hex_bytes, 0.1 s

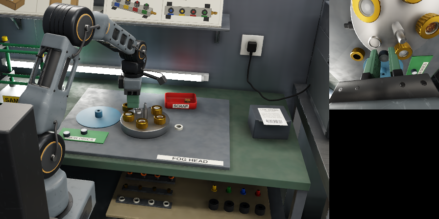R -92 610 1207, 0 100 0, 0 0 -100, 20. Base. Camera 698, 1 47 88, 100 -3 0

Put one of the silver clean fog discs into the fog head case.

8347C482E800800800D84800800800
